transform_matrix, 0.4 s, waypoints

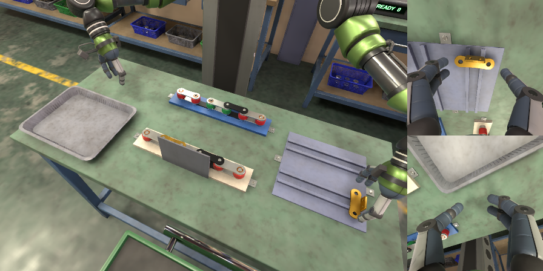R 308 -361 960, 0 0 -100, -57 -82 0, 44, tips 0 -31 145, 12 30 147, -12 30 147. L 584 426 898, -2 0 -100, 96 -28 -1, 95, tips 0 56 145, 12 -55 147, -12 -55 147. Base. Camera 884 43 1439, -62 -9 -78, -18 98 2
right matrix: 0.820 -0.572 -0.001 0.308 -0.572 -0.820 -0.002 -0.361 0.001 0.002 -1.000 0.960; gripper: 0.044; thumb: 0.000 -0.031 0.145; index: 0.012 0.030 0.147; middle: -0.012 0.030 0.147
left matrix: 0.285 0.958 -0.015 0.584 0.959 -0.285 -0.002 0.426 -0.006 -0.014 -1.000 0.898; gripper: 0.095; thumb: 0.000 0.056 0.145; index: 0.012 -0.055 0.147; middle: -0.012 -0.055 0.147
base: 0.000 0.000 0.000

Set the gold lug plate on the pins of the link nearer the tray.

right matrix: 0.821 -0.572 -0.001 0.308 -0.572 -0.821 -0.001 -0.361 0.000 0.002 -1.000 0.960; index: 0.012 0.031 0.147; middle: -0.012 0.030 0.146
left matrix: 0.286 0.958 -0.015 0.586 0.958 -0.286 0.011 0.425 0.006 -0.017 -1.000 0.862
